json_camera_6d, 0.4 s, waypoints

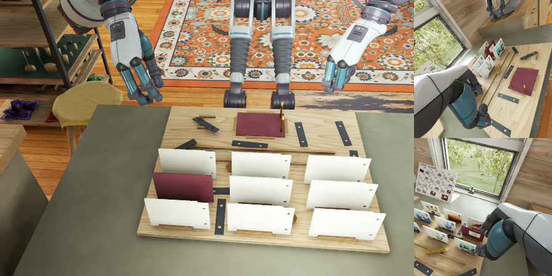R -116 -111 840, 39 68 62, -11 70 -70, 29, tips 22 32 153, 30 81 155, 6 82 155. L 331 -130 952, 6 71 70, 66 -55 51, 17, tips 24 -31 133, 26 -83 135, 8 -55 93. Base. Camera 772, -5 -71 -70
{"right": {"position": [-0.116, -0.111, 0.840], "rotation": [0.913, -0.208, -0.351, -0.110, 0.703, -0.703], "gripper": 0.029, "thumb": [0.022, 0.032, 0.153], "index": [0.030, 0.081, 0.155], "middle": [0.006, 0.082, 0.155]}, "left": {"position": [0.331, -0.130, 0.952], "rotation": [-0.748, -0.435, 0.502, 0.662, -0.552, 0.508], "gripper": 0.017, "thumb": [0.024, -0.031, 0.133], "index": [0.026, -0.083, 0.135], "middle": [0.008, -0.055, 0.093]}, "base": [0.000, 0.000, 0.000]}

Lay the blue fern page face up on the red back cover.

{"right": {"position": [-0.079, -0.079, 0.833], "rotation": [0.863, -0.284, -0.419, -0.109, 0.703, -0.702], "gripper": 0.017, "thumb": [0.022, 0.037, 0.153], "index": [0.030, 0.078, 0.155], "middle": [0.006, 0.079, 0.155]}, "left": {"position": [0.344, -0.112, 0.973], "rotation": [-0.603, -0.532, 0.595, 0.796, -0.456, 0.398], "gripper": 0.016, "thumb": [0.024, -0.033, 0.133], "index": [0.026, -0.082, 0.135], "middle": [0.009, -0.055, 0.093]}, "base": [0.000, 0.000, 0.000]}
